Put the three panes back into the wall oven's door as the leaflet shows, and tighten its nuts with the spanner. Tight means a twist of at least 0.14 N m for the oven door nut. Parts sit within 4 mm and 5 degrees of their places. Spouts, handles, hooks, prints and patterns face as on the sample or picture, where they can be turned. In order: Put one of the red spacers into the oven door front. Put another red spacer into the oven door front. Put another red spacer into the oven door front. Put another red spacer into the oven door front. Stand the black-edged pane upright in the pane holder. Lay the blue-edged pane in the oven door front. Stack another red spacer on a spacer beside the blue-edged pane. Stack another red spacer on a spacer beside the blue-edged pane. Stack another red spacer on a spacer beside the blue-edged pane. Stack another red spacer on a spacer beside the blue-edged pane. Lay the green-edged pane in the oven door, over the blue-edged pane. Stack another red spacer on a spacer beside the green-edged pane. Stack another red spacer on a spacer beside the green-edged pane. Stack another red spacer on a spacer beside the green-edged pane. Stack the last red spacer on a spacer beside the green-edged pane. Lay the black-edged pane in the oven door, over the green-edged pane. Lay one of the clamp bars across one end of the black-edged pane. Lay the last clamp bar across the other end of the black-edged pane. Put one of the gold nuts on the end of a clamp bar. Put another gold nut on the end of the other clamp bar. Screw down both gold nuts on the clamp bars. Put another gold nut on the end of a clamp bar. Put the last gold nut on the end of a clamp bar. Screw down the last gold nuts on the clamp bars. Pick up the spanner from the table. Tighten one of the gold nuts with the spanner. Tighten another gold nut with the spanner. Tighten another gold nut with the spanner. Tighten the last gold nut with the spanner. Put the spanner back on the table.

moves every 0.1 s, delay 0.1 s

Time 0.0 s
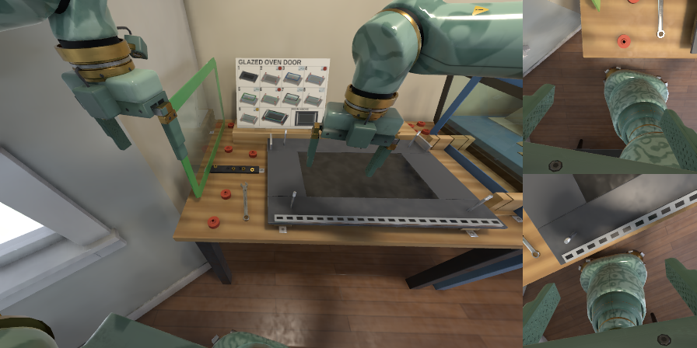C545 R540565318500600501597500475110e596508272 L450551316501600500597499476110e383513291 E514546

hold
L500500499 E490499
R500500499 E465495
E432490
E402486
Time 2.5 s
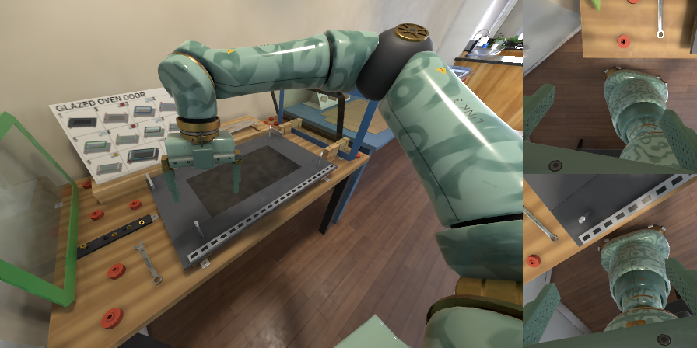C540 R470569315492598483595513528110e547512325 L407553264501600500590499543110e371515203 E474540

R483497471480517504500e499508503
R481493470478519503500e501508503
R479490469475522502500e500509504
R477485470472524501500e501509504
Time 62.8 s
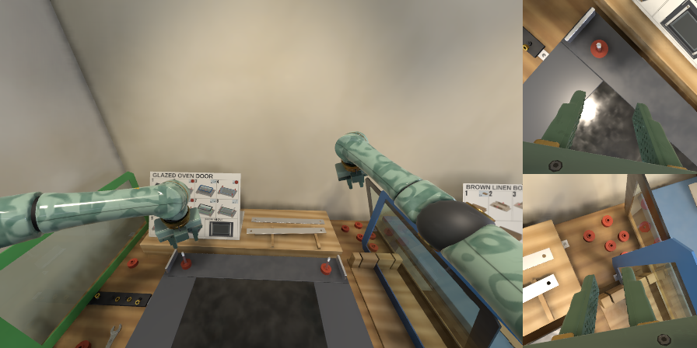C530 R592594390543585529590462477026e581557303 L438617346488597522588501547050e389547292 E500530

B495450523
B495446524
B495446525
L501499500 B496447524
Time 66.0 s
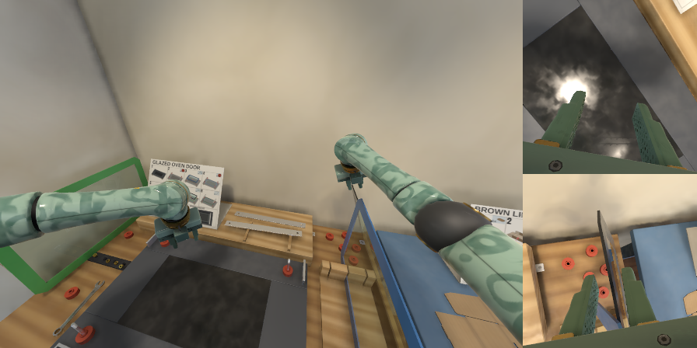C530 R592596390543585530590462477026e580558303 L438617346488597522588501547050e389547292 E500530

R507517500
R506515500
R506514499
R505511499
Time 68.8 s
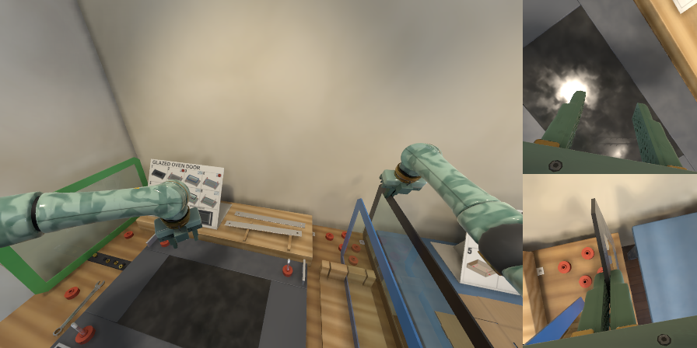C530 R623602384513592538597497475004e601561293 L438617347488597522588501547050e389547292 E500530

hold
hold
R499499500500500500515
hold
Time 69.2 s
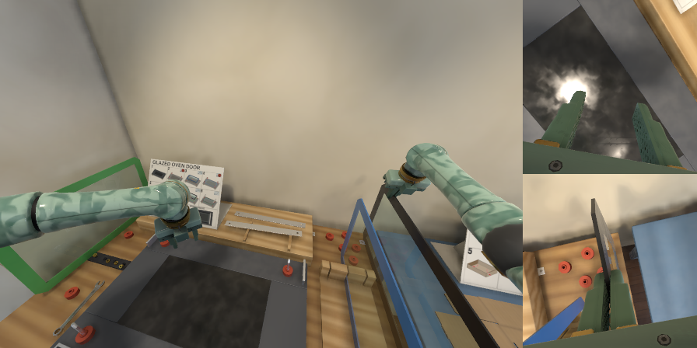C530 R624602383512592538597498475004e602561292 L438617346488597522588501547050e389547292 E500530

hold
hold
hold
hold
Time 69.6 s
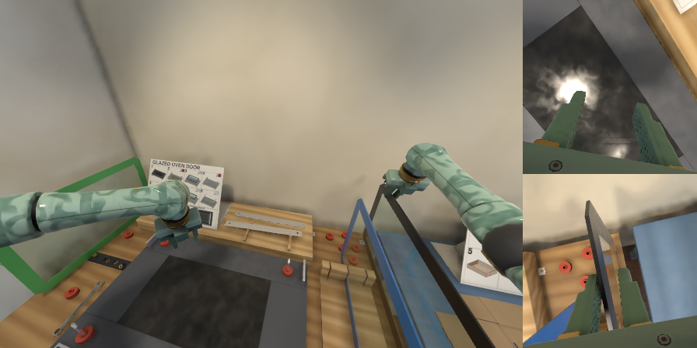C530 R624602383512592538597498475019e602561292 L438617346488597522588501547050e389547292 E500530

R500499498
R498500491498500500500
R497501482495500501500e513504490
R494501473493500501500
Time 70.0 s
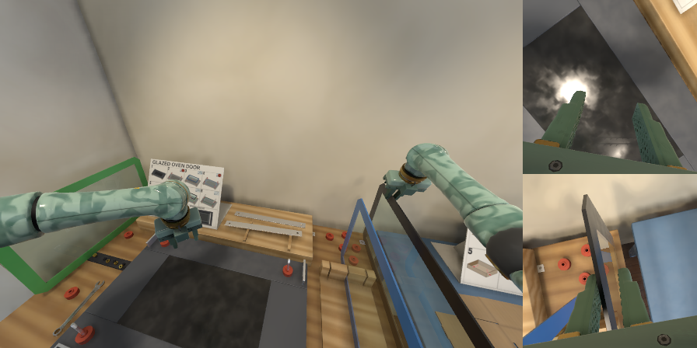C530 R623602381511593536597498475019e603561291 L438617346488597522588501547050e389547292 E500530

R492502466491500502500
R492502463491500503500
R492502462491500502500
R492501463490500502500
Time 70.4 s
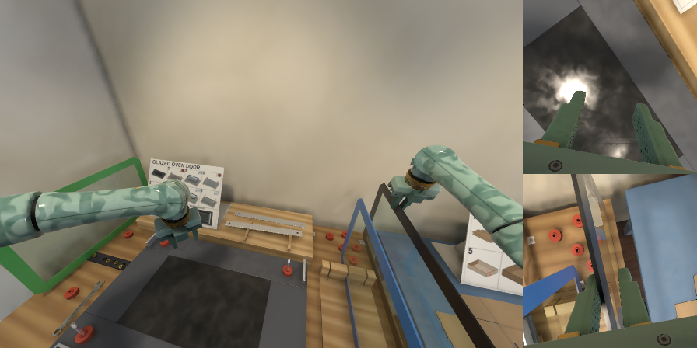C530 R620602367509596525597497475019e612565283 L438617346488597522588501547050e389547292 E500530

R491501463490500503500
R491502463491501503500
R491502463491501503500
R492501463490500503500
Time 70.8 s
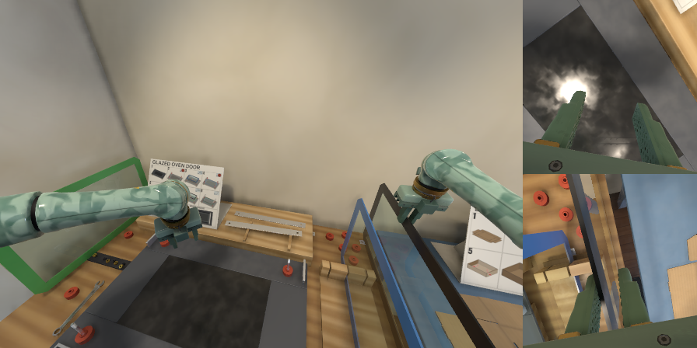C530 R616603351506599512597497475019e619565275 L438617346488597522588501547050e389547292 E500530

R493503465491500503500
R496508473493500503500
R500513483496500503500
R502516492
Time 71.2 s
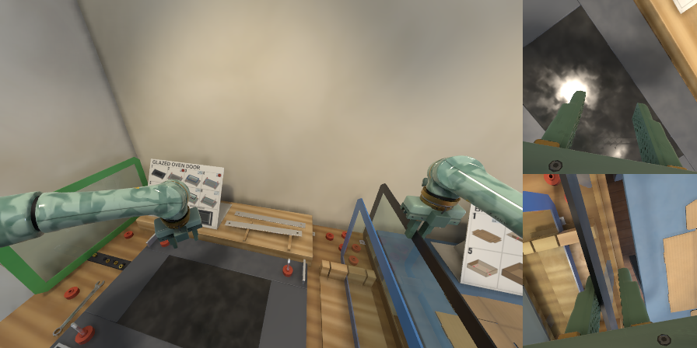C530 R613606338502600502597498475019e624564268 L438617346488597522588501547050e389547292 E500530

R502514497
R500508499
hold
R500500500
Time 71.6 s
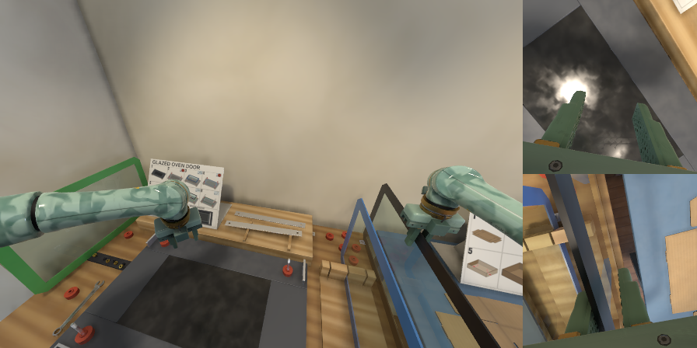C530 R614611337501600501597499475019e625566266 L438617346488597522588501547050e389547292 E500530

R500500500500500500481
hold
hold
hold
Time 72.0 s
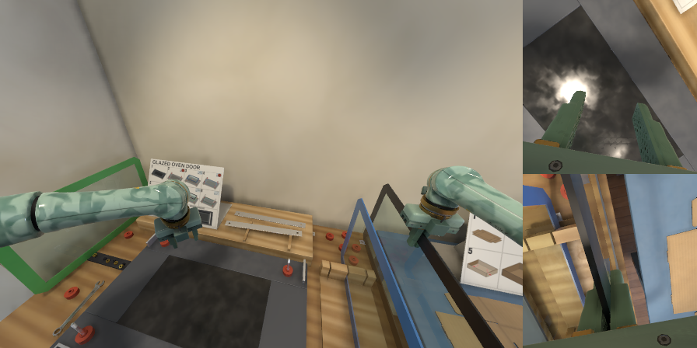C530 R614611337500600501597500475004e625566266 L438617346488597522588501547050e389547292 E500530

hold
hold
R501491499
R501482499
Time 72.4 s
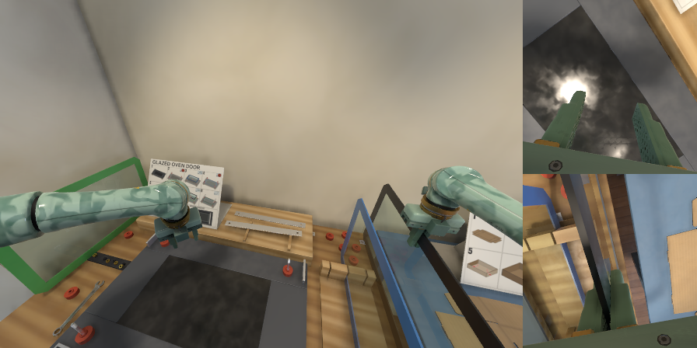C530 R614611337500600501597500475004e625566265 L438617346488597522588501547050e389547292 E500530

R500469500
R497461501
R497453502
R499455500
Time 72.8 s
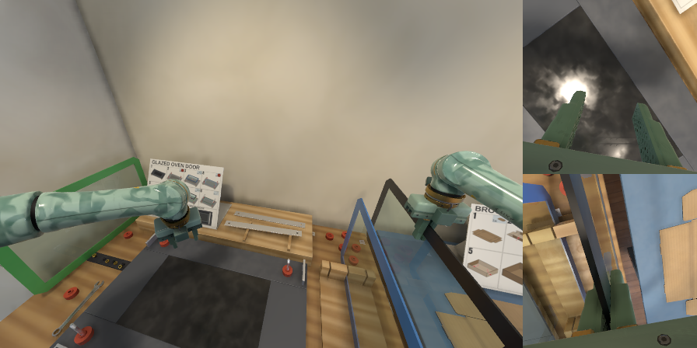C530 R613601336501600499597499475004e624562267 L438617346488597522588501547050e389547291 E500530

R499460497
R495466494504499501500
R489475480505500503500
R484487462502500504500
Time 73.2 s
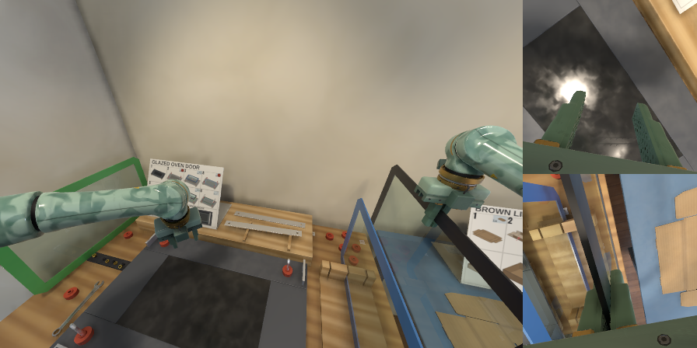C530 R612587334500600502597500475004e626554267 L438617346488597522588501547050e389547291 E500530

R481496450497500505500
R478497448498500505500
R478495452502499505500
R479496450500500505500
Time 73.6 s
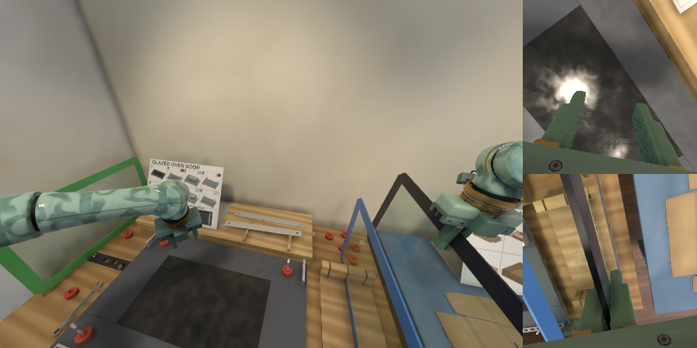C530 R603588315494600506597508475004e633551250 L438617346488597522588501547050e389547291 E500530

R481498449495501505500
R483498455496500505500
R486495470
R491493481500501502500
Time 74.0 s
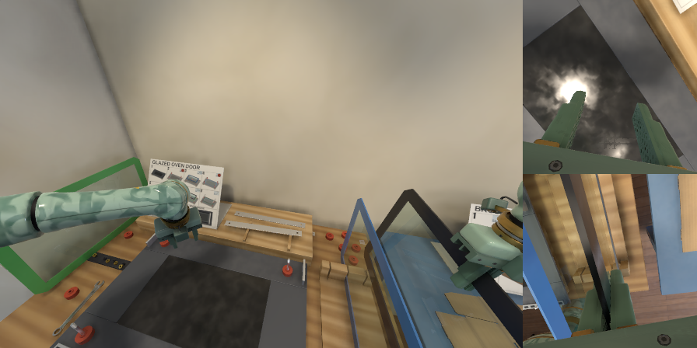C530 R595590296487599505596513476004e636543232 L438617346488597522588501547050e389547292 E500530

R496494489
R498495496
hold
hold
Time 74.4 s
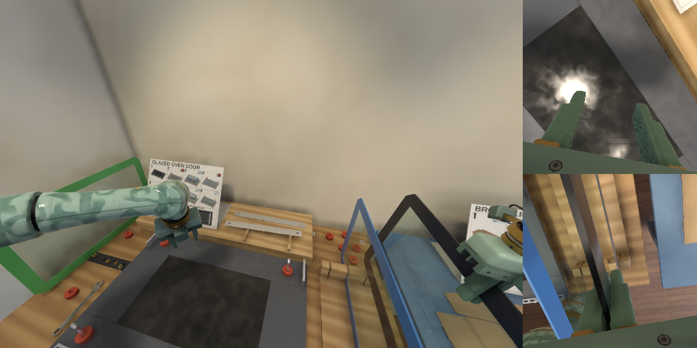C530 R594590292487599504596514475004e636541227 L438617346488597522588501547050e389547291 E500530

R499497496499500501500
R499502497499499503500
R500502499501500504500
R501499498
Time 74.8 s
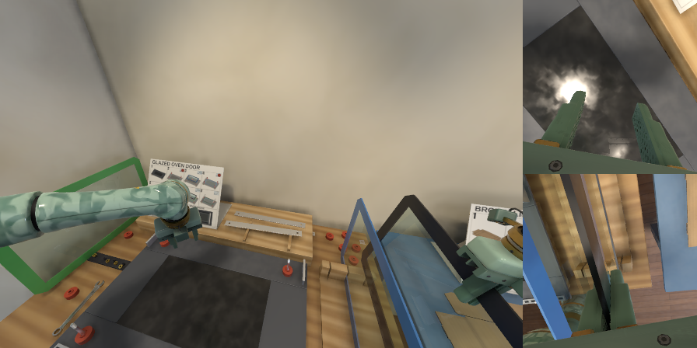C530 R594592292485599506596516476004e636540226 L438617346488597522588501547050e389547292 E500530

R499498497
R498498499
hold
hold
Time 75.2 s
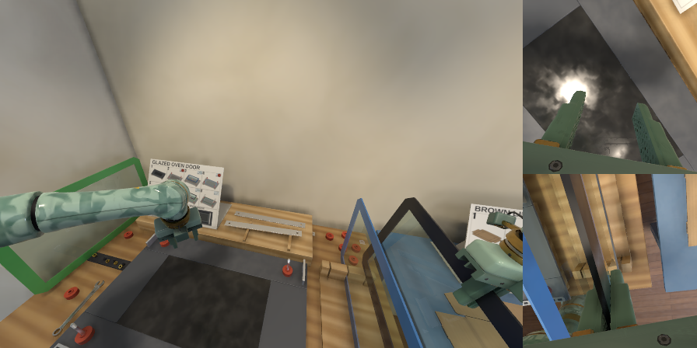C530 R594593292486599505596515475004e637540226 L438617346488597522588501547050e389547292 E500530

R501495499
R503494498
R505495497
R506495497
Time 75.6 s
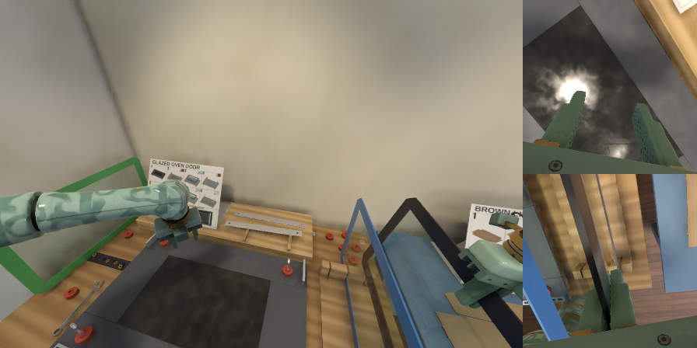C530 R595593291485599505596516476004e636540224 L438617346488597522588501547050e389547292 E500530

R506496497
R505496497499501500500
hold
R502495498
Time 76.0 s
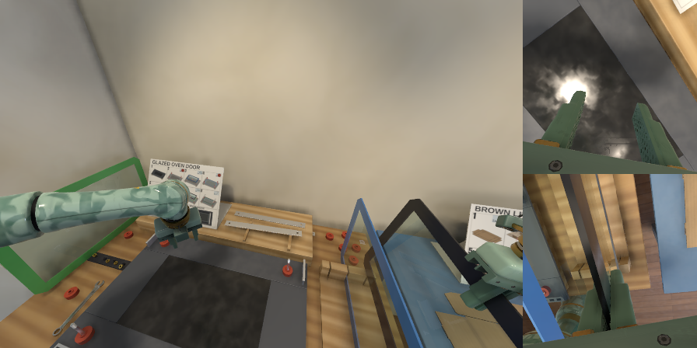C530 R597594291484599505595517475004e636539222 L438617346488597522588501547050e389547292 E500530

hold
hold
R498491498
R495488499
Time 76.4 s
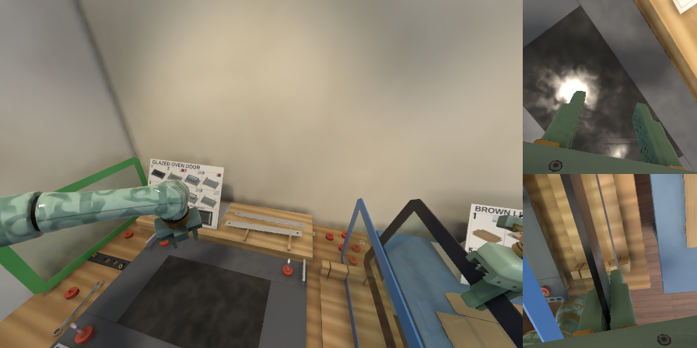C530 R598594291483598505595517475004e636539222 L438617346488597522588501547050e389547292 E500530

R493488500
R490490501500501500500
R489494502
R491496501501499503500
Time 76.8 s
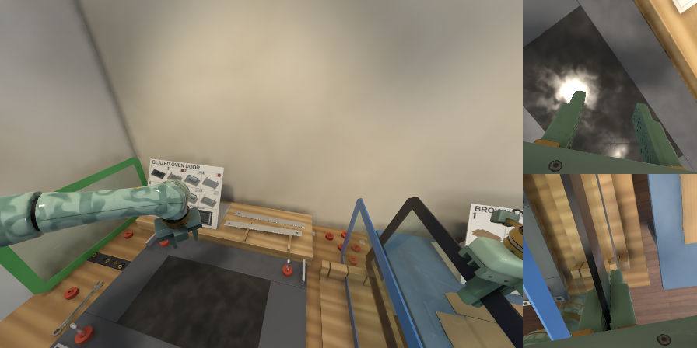C530 R594592292487599504596514474004e636540226 L438617346488597522588501547050e389547292 E500530

R495498499
R498499498
hold
hold
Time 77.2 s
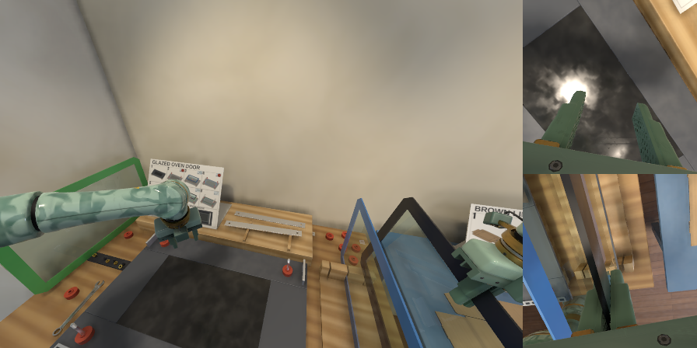C530 R593593292486599505596515475004e637541227 L438617346488597522588501547050e389547292 E500530

hold
R501495498
R504494497
R505494497
R505494497
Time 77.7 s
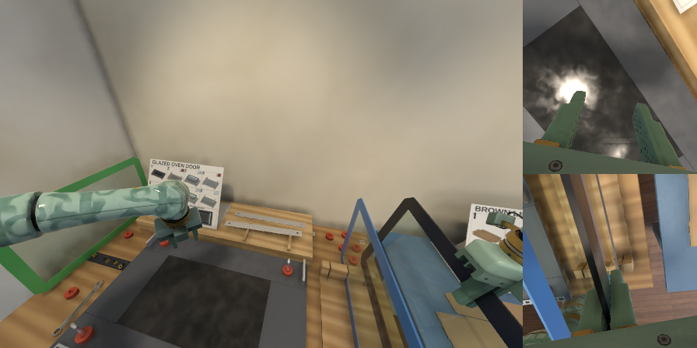C530 R594593292485599505596516476004e636540225 L438617346488597522588501547050e389547292 E500530

R506495497
R506495497
R506496497
R505496497
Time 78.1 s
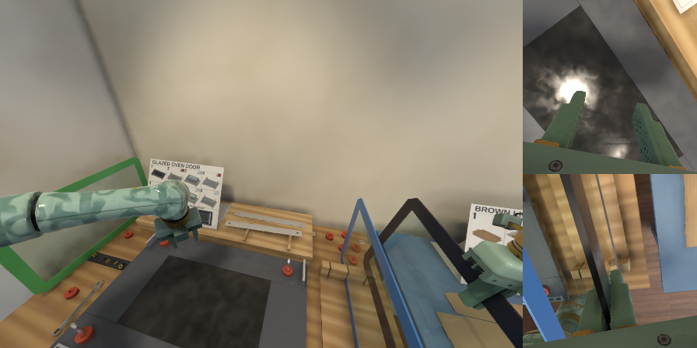C530 R597593291485599505596516476004e636539223 L438617346488597522588501547050e389547292 E500530

hold
R501495498498501499500
hold
hold
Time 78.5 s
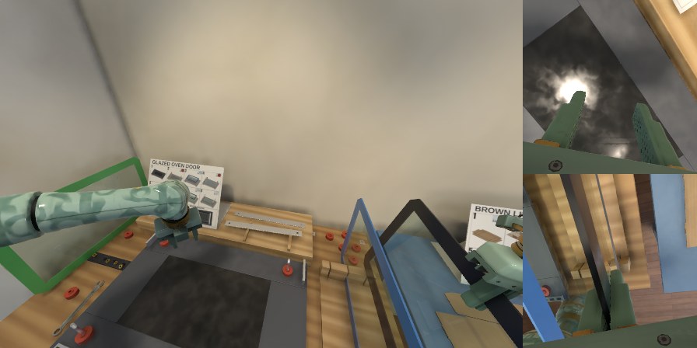C530 R598594291484599505595517475004e636538222 L438617346488597522588501547050e389547292 E500530

R498491498
R495488499
R493489500
R493493501
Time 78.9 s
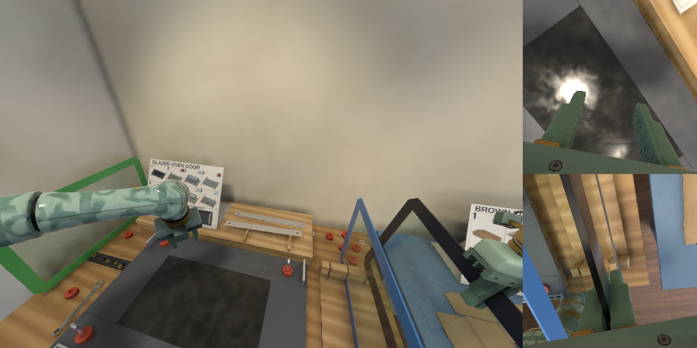C530 R596592291485599503596515475004e636539224 L438617346488597522588501547050e389547291 E500530

R495497500
R497499499
R499497498
hold
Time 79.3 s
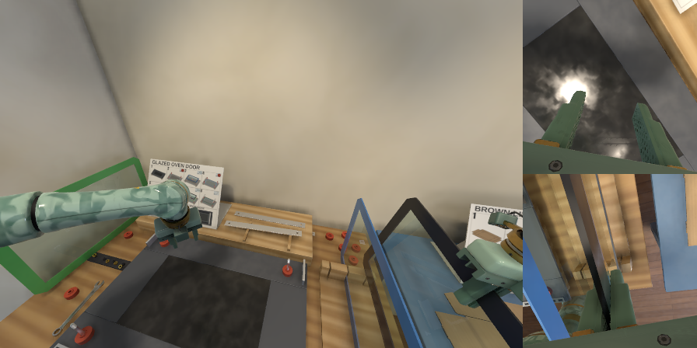C530 R595593292486599505595515474004e636540225 L438617346488597522588501547050e389547292 E500530

hold
hold
R501495498
R503494498
R504495497
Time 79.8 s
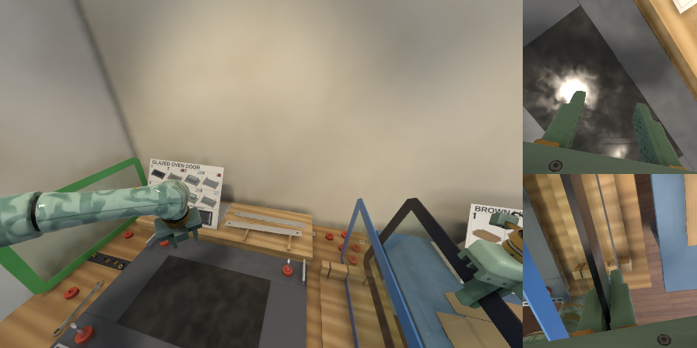C530 R595593291485599505595515475004e636540225 L438617346488597522588501547050e389547292 E500530

R504496497
R504496497
R504495497
R503494498
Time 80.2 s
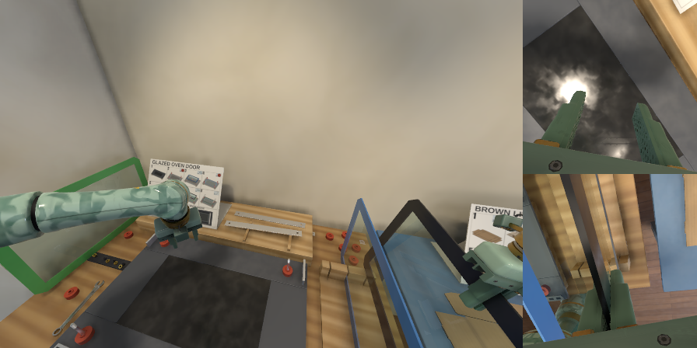C530 R597594291484599504595517475004e636539223 L438617346488597522588501547050e389547292 E500530

R502494498
hold
hold
R498491499
R495488500
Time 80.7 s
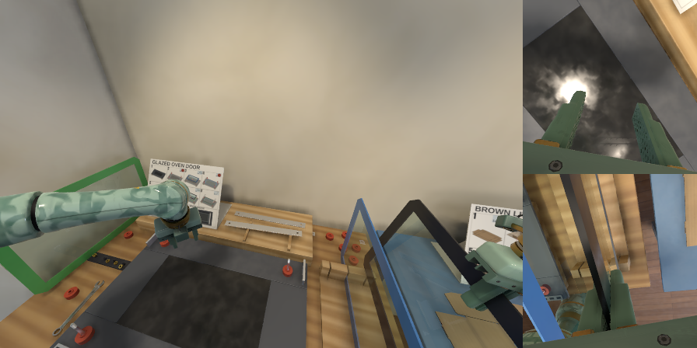C530 R598594291483598504595517475004e636538222 L438617346488597522588501547050e389547292 E500530

R492488500500501499500
R489490501
R488493502
R488496502
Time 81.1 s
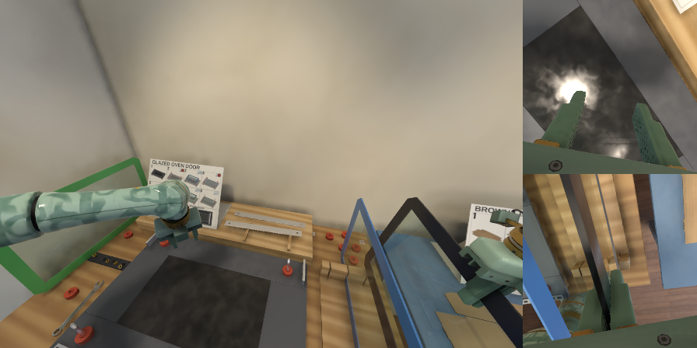C530 R595592291486599503596514474004e636540226 L438617346488597522588501547050e389547292 E500530

R492498500
R497499499
R499498498
R500496498
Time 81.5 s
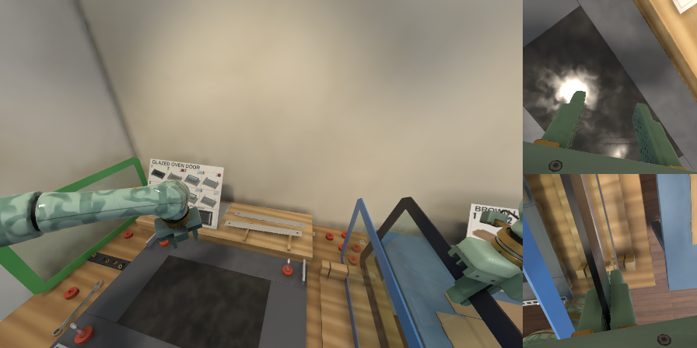C530 R592593293486599504596515475004e637541228 L438617346488597522588501547050e389547292 E500530

hold
R499496499499500502500
hold
hold
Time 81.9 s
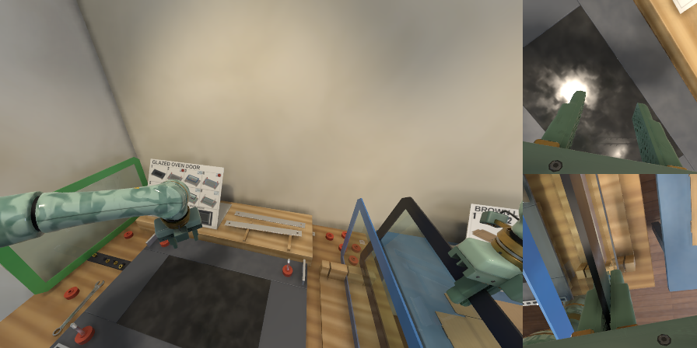C530 R592593292486599505596515475004e637541228 L438617346488597522588501547050e389547292 E500530

R501495498
R503494497
R505493497
R505494497
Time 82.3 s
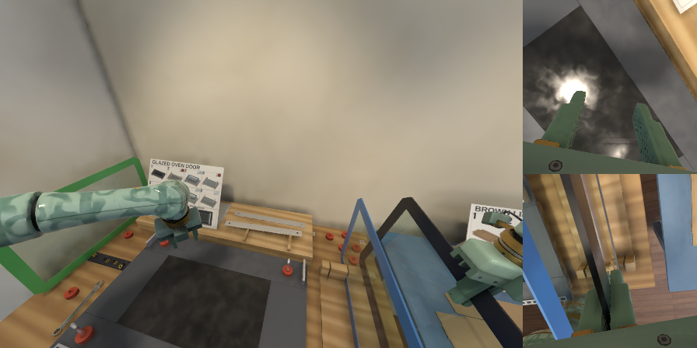C530 R592593292485599505596516475004e637540227 L438617346488597522588501547050e389547292 E500530

R505495497
R506495497
R506494497
R506495497
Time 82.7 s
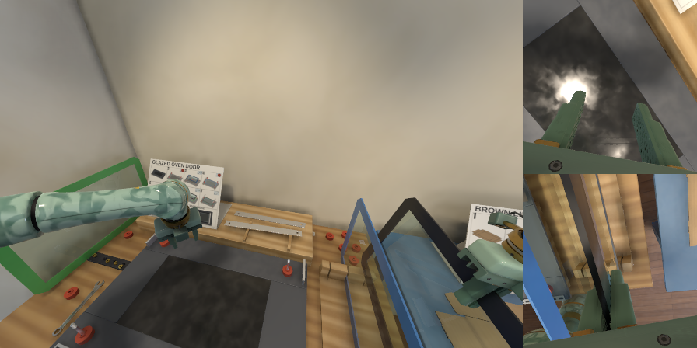C530 R595593292484599504596516476004e636539225 L438617346488597522588501547050e389547292 E500530

R505496497
R505496497
hold
hold
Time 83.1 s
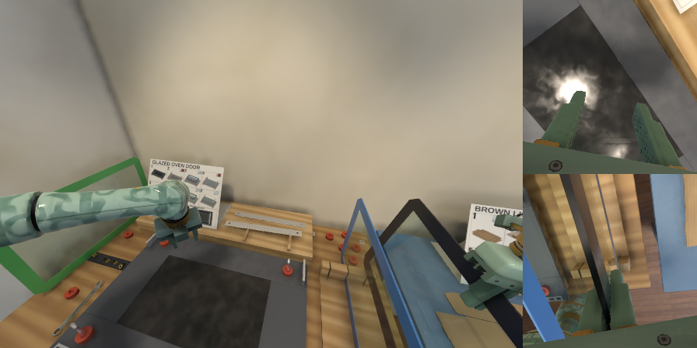C530 R597594291484599504595517475004e636538223 L438617346488597522588501547050e389547292 E500530

hold
R496495499499501497500
R491495501498500496500
R489495503498500495500
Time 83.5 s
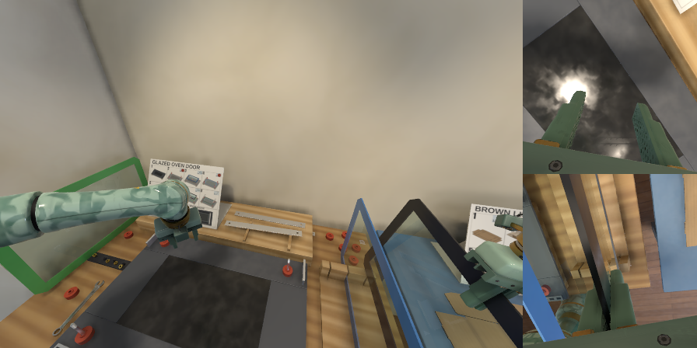C530 R597594291485599504596516475004e636539224 L438617346488597522588501547050e389547292 E500530

R488495503499500495500
R488495502499500495500
R488495502499500495500
R488496502499500495500
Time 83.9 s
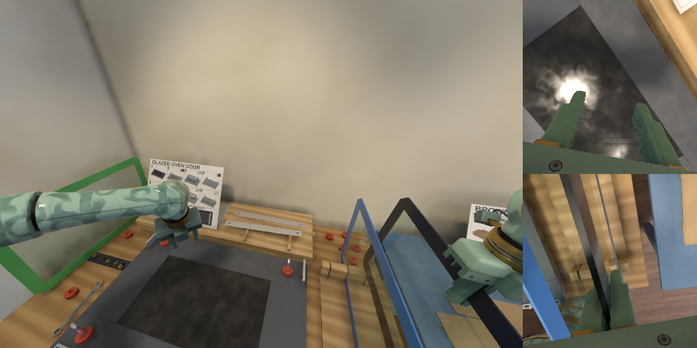C530 R591594293492600502596508475004e637544232 L438617346488597522588501547050e389547292 E500530

R488497502499500496500
R491499501499500497500
R493499500500500498500
R496497499
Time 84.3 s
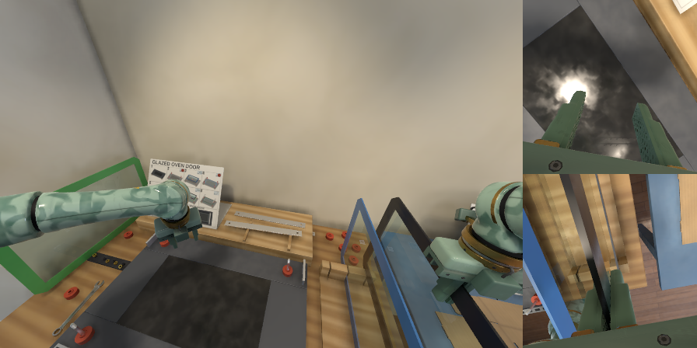C530 R587595294499600500597501475004e636549241 L438617346488597522588501547050e389547291 E500530

hold
R499494499500500500500
hold
hold
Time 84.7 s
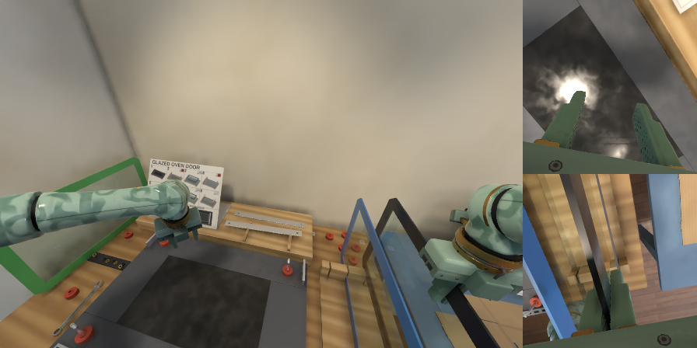C530 R586596294500600500597500475004e635550242 L438617346488597522588501547050e389547292 E500530

hold
R499494499500500499500
R499497499
R500503498
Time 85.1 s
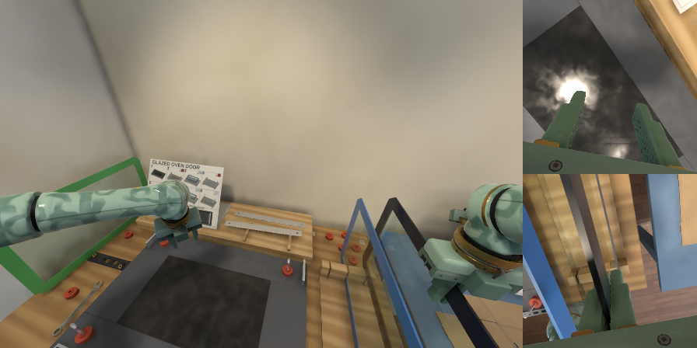C530 R586596295500600500597500475004e635551243 L438617346488597522588501547050e389547292 E500530

R500507497
R500508497
R500508498
R500508499
